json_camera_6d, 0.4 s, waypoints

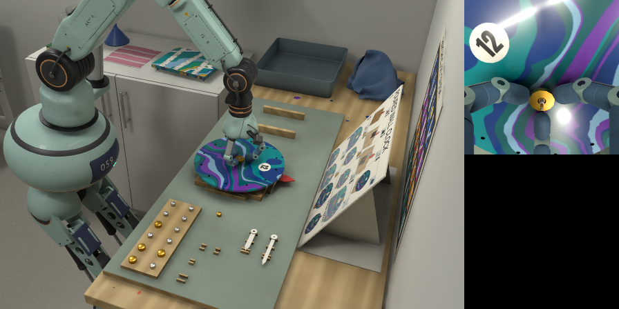R 20 14 1322, -1 82 57, -100 -1 1, 28, tips 0 -23 132, 19 11 133, -18 11 132. Base. Camera 836, 2 -82 -58
{"arm": {"position": [0.020, 0.014, 1.322], "rotation": [-0.014, 0.575, -0.818, -1.000, -0.014, 0.008], "gripper": 0.028, "thumb": [0.000, -0.023, 0.132], "index": [0.019, 0.011, 0.133], "middle": [-0.018, 0.011, 0.132]}, "base": [0.000, 0.000, 0.000]}

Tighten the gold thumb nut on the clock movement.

{"arm": {"position": [0.020, 0.015, 1.322], "rotation": [0.402, 0.532, -0.745, -0.916, 0.228, -0.331], "gripper": 0.029, "thumb": [0.000, -0.023, 0.132], "index": [0.019, 0.011, 0.133], "middle": [-0.019, 0.011, 0.132]}, "base": [0.000, 0.000, 0.000]}
